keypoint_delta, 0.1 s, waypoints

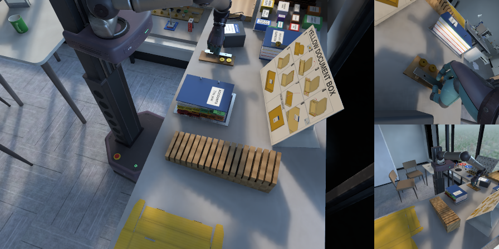R 143 869 984, 0 100 0, -27 0 -96, 7, tips 18 31 107, 18 61 108, 7 44 67, -10 41 60, -22 40 54. Base. Camera 882, -1 84 54, 100 2 0

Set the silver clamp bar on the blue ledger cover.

R500500500497501494501501507t500508496i502491495m500500499r500500499l500500499 B500500500
